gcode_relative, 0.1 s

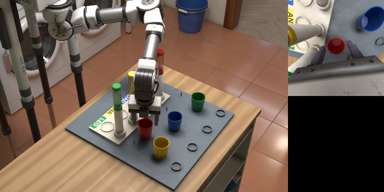R 715 -89 89, -8 13 -99, 87 49 0, 69. Base. Camera 1347 -955 1151, -45 61 -66, 81 59 -1

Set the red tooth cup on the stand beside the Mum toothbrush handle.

G91 G1 X0.0 Y0.0 Z-2.5
